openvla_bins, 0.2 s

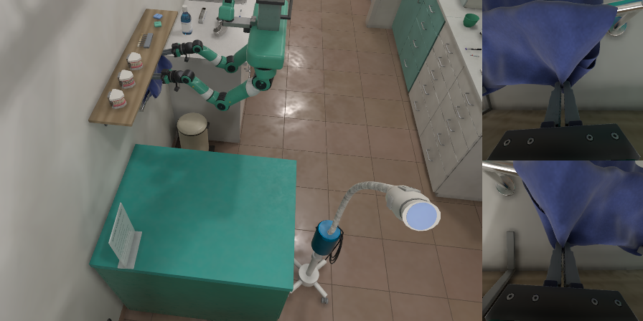R -497 -640 2145, -98 14 12, 4 79 -61, 3. L -521 -475 2019, -95 -9 29, -25 77 -59, 5. Base. Camera 2534, 2 -61 -79

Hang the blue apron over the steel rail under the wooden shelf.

127 143 148 128 138 120 0 127 143 147 124 138 120 14 128 128 128
